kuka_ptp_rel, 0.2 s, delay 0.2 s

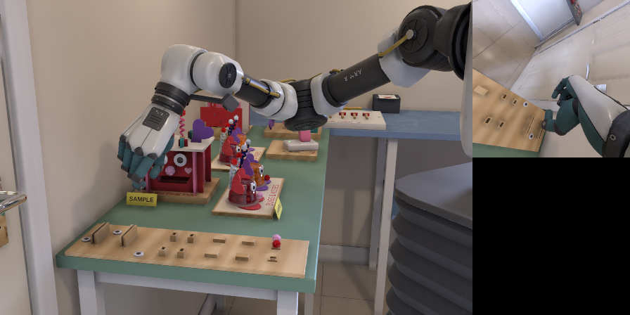R joints 10 62 118 62 -77 -25, 458 -412 149, 13 -32 -94, 73 68 -13, 16, tips 18 25 107, 17 69 108, 6 44 74, -10 40 66, -21 39 59. Torso joints 360. Base. Camera 732 417 434, -47 -84 -27, -88 48 0

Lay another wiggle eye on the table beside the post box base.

PTP_REL {A1 0.62, A2 -2.54, A3 -4.88, A4 1.87, A5 0.92, A6 -0.73}
